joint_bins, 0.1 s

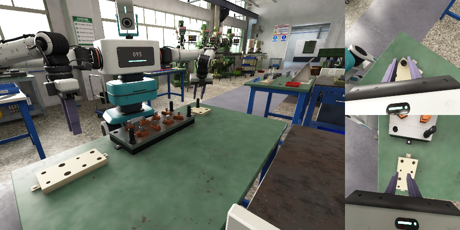R joints 95 77 -86 117 95 -97 -59, 380 -360 954, 0 0 -100, 99 17 0, 30. L joints 98 73 -105 130 -81 109 23, 236 363 910, -39 26 -88, 57 82 -1, 36. Torso joints 339. Base. Camera 966 -387 1184, -75 55 -36, 60 80 -2

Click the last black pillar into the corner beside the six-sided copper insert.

128 128 128 128 128 128 128 59 124 127 126 127 124 124 128 72 128 128 128 128
